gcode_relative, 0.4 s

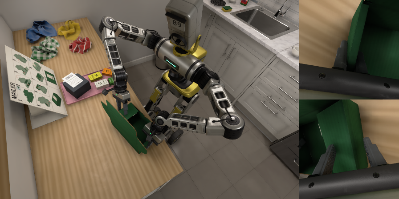R 461 -10 78, 27 40 -88, 5 -92 -40, 55. L 473 221 24, 44 2 -90, 5 -100 0, 9. Base. Camera 700 410 864, -43 -39 -81, -75 66 7

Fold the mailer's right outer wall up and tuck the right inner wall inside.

T1 G91 G1 X3.8 Y6.9 Z-19.3 A-17.5 B-5.8 C-0.2 S54.5
T2 G91 G1 X0.0 Y0.0 Z0.0 A0.0 B0.0 C0.0 S8.1
